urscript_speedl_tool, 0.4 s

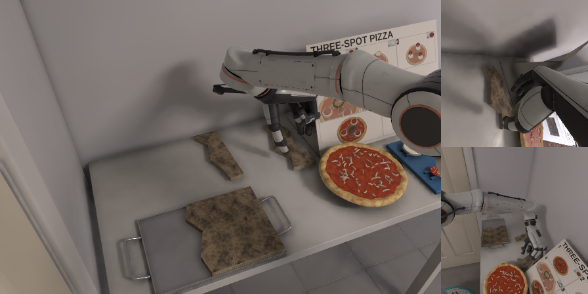R 193 671 764, 32 91 -27, 64 0 77, 76, tips 21 18 177, 33 115 178, 9 115 178, -14 57 94, -30 56 84. Base. Camera 726, -1 68 74, 100 1 0

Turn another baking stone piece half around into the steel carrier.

speedl(in_tool([0.001, -0.009, 0.004, 0.00, 0.00, 0.00]), a=5)
rq_move(114)
set_thumb([0.000, 0.000, 0.000])
set_index([0.000, 0.000, 0.000])
set_middle([0.000, 0.000, 0.000])
set_ring([0.000, 0.000, 0.000])
set_little([0.000, 0.000, 0.000])
set_base([0.000, 0.000, 0.000])
